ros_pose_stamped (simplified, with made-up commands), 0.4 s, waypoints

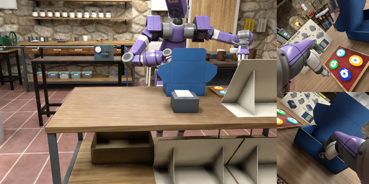R 481 -57 54, 30 9 -95, 93 19 31, 0, tips 15 37 124, 20 54 126, 4 51 124, -13 48 122. L 535 302 162, 12 -2 -99, -91 39 -12, 77, tips 15 -1 124, 24 -91 126, 6 -95 125, -10 -40 66. Base. Camera 1886 -407 416, -96 6 -29, 6 100 1
right_pose: {position: {x: 0.4809, y: -0.0567, z: 0.0542}, orientation: {x: 0.623, y: 0.766, z: 0.130, w: 0.089}}
right_gripper: {position: 0.0004}
right_thumb: {thumb_x: 0.0153, thumb_y: 0.0373, thumb_z: 0.1238}
right_index: {index_x: 0.0200, index_y: 0.0540, index_z: 0.1262}
right_middle: {middle_x: 0.0037, middle_y: 0.0513, middle_z: 0.1244}
right_ring: {ring_x: -0.0133, ring_y: 0.0482, ring_z: 0.1218}
left_pose: {position: {x: 0.5348, y: 0.3020, z: 0.1622}, orientation: {x: -0.552, y: 0.832, z: -0.040, w: 0.047}}
left_gripper: {position: 0.0772}
left_thumb: {thumb_x: 0.0153, thumb_y: -0.0008, thumb_z: 0.1244}
left_index: {index_x: 0.0236, index_y: -0.0914, index_z: 0.1255}
left_middle: {middle_x: 0.0064, middle_y: -0.0946, middle_z: 0.1253}
left_ring: {ring_x: -0.0100, ring_y: -0.0404, ring_z: 0.0661}
base: {forward: 0.0000, left: 0.0000, turn_left: 0.000}

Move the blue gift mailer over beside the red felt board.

right_pose: {position: {x: 0.4806, y: -0.0579, z: 0.0748}, orientation: {x: 0.623, y: 0.766, z: 0.129, w: 0.089}}
right_gripper: {position: 0.0216}
right_thumb: {thumb_x: 0.0152, thumb_y: 0.0269, thumb_z: 0.1237}
right_index: {index_x: 0.0201, index_y: 0.0682, index_z: 0.1254}
right_middle: {middle_x: 0.0036, middle_y: 0.0642, middle_z: 0.1245}
right_ring: {ring_x: -0.0132, ring_y: 0.0635, ring_z: 0.1223}
left_pose: {position: {x: 0.5728, y: 0.2943, z: 0.0932}, orientation: {x: -0.388, y: 0.921, z: 0.000, w: 0.038}}
left_gripper: {position: 0.0691}
left_thumb: {thumb_x: 0.0152, thumb_y: -0.0046, thumb_z: 0.1242}
left_index: {index_x: 0.0237, index_y: -0.0891, index_z: 0.1251}
left_middle: {middle_x: 0.0064, middle_y: -0.0886, middle_z: 0.1253}
left_ring: {ring_x: -0.0101, ring_y: -0.0405, ring_z: 0.0661}
base: {forward: 0.0000, left: -0.0001, turn_left: 0.000}
